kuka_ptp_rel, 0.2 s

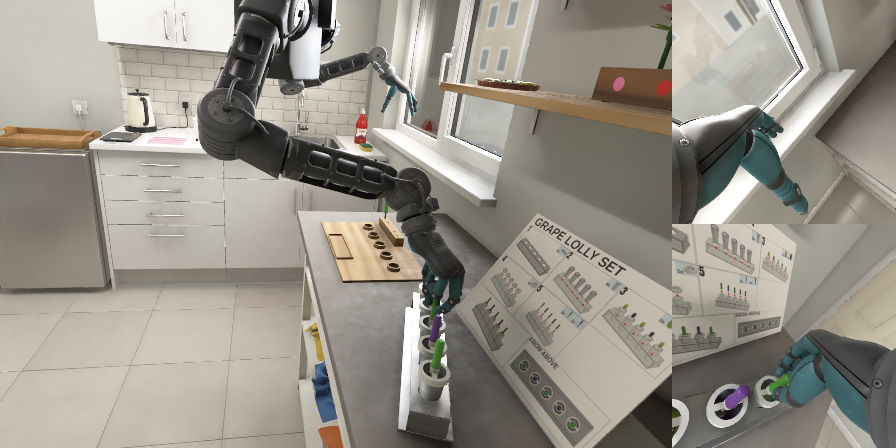R joints -10 49 -10 99 8 -62 71, 450 -502 141, 0 -4 -100, 71 -70 3, 14, tips 15 30 124, 24 59 125, 6 60 126, -10 43 56. L joints -44 39 55 133 64 -74 -3, 323 499 383, 0 0 -100, -100 0 0, 96, tips 15 12 123, 21 -106 124, 4 -106 125, -13 -107 122. Torso joints 634. Base. Camera 334 -1195 553, -12 92 -37, 98 16 8

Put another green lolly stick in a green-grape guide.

R: PTP_REL {A1 -0.96, A2 1.18, A3 1.25, A4 2.48, A5 1.22, A6 -1.55, A7 -0.30}
R: GRIP(36.8)
R: SET_thumb({thumb_x -0.1, thumb_y -1.9, thumb_z 0.0})
R: SET_index({index_x 0.0, index_y 6.1, index_z -0.1})
R: SET_middle({middle_x 0.0, middle_y 6.2, middle_z -0.5})
R: SET_ring({ring_x 0.0, ring_y -1.9, ring_z 5.0})
